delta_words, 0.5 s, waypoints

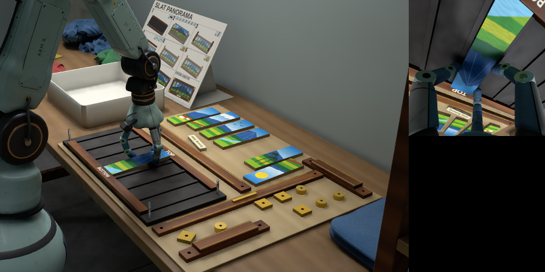R -138 719 1396, 4 100 1, -55 2 83, 62, tips 0 -42 147, 32 20 146, -31 20 146. Base. Camera 1561, 1 43 90, 100 -2 0

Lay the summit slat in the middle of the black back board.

R right 0 open 5t500496500i502503500m497503500
